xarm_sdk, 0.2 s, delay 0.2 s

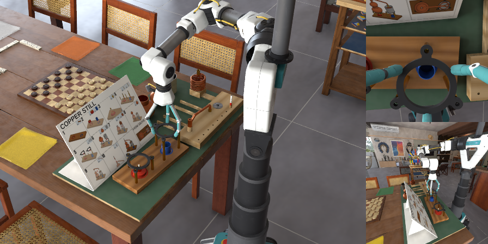R 399 -148 152, -1 0 -100, -79 -61 1, 86, tips 0 -48 199, 41 24 199, -46 27 200. Base. Camera -121 1396 1496, 22 -75 -63, -96 -28 0
arm.set_servo_cartesian([399.0, -147.5, 151.9, 179.3, 0.4, -52.2])
arm.set_gripper_position(418)
arm.move_thumb(0.0, -47.7, 199.4)
arm.move_index(40.6, 23.5, 199.2)
arm.move_middle(-46.4, 27.0, 199.6)
base.move(0.0, 0.0, 0.0)

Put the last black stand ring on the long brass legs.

arm.set_servo_cartesian([398.7, -147.8, 142.2, 179.1, 0.5, -52.2])
arm.set_gripper_position(347)
arm.move_thumb(0.0, -39.2, 198.8)
arm.move_index(30.0, 17.4, 198.2)
arm.move_middle(-35.3, 20.2, 198.2)
base.move(0.0, 0.1, 0.0)
